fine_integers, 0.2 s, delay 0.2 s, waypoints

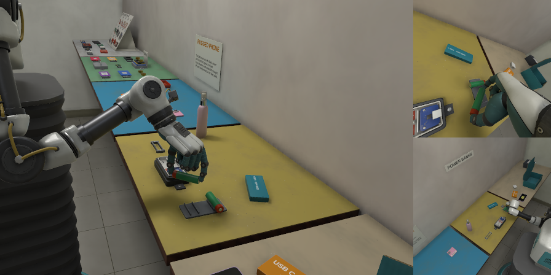R 378 -406 963, 0 -1 -100, 61 -79 0, 46, tips 15 4 125, 15 86 125, 6 45 63, -10 43 56, -22 42 51. Base. Camera 5 -1065 1381, 50 78 -39, 85 -52 6
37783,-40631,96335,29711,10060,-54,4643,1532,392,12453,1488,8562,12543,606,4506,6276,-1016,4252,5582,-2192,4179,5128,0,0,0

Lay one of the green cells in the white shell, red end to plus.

38254,-38568,96290,27910,14504,12,3108,1518,1510,12469,1625,7415,12465,608,4515,6277,-976,4125,5727,-2135,4135,5157,1,2,-3
